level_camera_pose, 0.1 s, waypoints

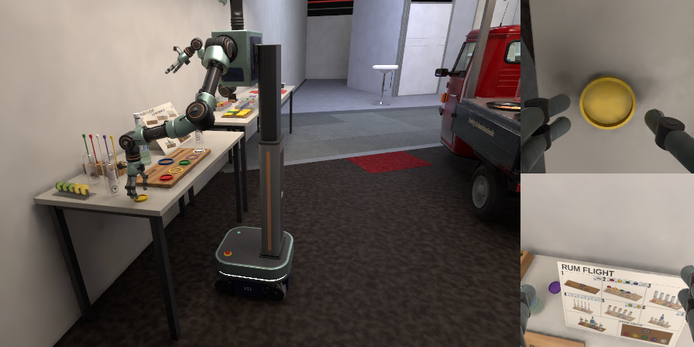R -565 134 2056, -76 64 0, 0 0 100, 126, tips 0 -75 146, 12 74 147, -12 74 147. L -551 588 1258, 0 100 0, 22 0 98, 67, tips 0 43 146, 12 -41 147, -12 -41 147. Base. Camera 1430, -1 38 93, 100 2 0
R359533764424564500500500600126t500500500i500500500m500500500 L362647565500600500522500598067t500500500i500500500m500500500 B500500500

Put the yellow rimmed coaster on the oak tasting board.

L362652565499600500522500598068
